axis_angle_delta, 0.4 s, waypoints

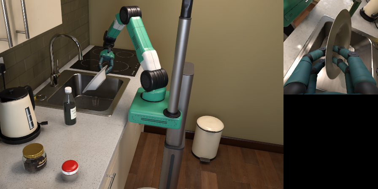R 395 -180 294, -7 70 -71, 92 33 23, 0, tips 19 -6 146, 18 8 146, -18 7 146, -18 -7 146. Camera -58 1290 953, 12 -88 -47, -98 -17 7

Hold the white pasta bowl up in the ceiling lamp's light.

position: 2.3 0.1 0.1; rotation: 0.00 1.00 0.00 10.2; thumb: 0.0 1.9 -1.0; index: 0.0 -3.9 -3.2; middle: 0.0 -4.1 -3.3; ring: 0.0 3.7 -2.5
